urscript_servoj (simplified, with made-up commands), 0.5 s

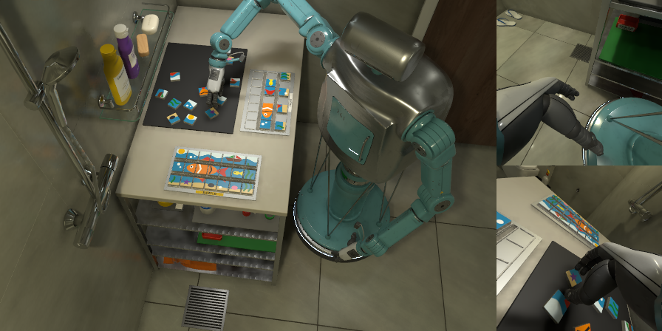R joints 55 103 -73 109 121 -32 -49, 380 -464 866, 0 0 -100, 82 57 0, 43, tips 15 18 124, 21 76 125, 4 76 125. L joints -8 18 -16 68 52 -37 1, 213 190 472, -42 -51 -75, -87 -3 50, 96, tips 15 12 123, 21 -106 124, 4 -106 125. Torso joints 262. Base. Camera 954 572 2219, -31 -44 -84, -82 57 0
right: servoj([0.9672, 1.7913, -1.2820, 1.9003, 2.1165, -0.5617, -0.8625])
right: rq_move(140)
right: set_thumb([0.015, 0.018, 0.124])
right: set_index([0.021, 0.076, 0.125])
right: set_middle([0.004, 0.076, 0.125])
left: servoj([-0.1446, 0.3075, -0.2766, 1.1862, 0.9035, -0.6389, 0.0236])
left: rq_move(0)
left: set_thumb([0.015, 0.012, 0.123])
left: set_index([0.021, -0.106, 0.124])
left: set_middle([0.004, -0.106, 0.125])
set_torso([0.262])
set_base([0.000, 0.000, 0.0000])

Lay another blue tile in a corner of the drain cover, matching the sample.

right: servoj([1.0013, 1.4368, -1.1072, 1.5334, 1.8771, -0.7452, -0.6518])
right: set_middle([0.004, 0.075, 0.125])
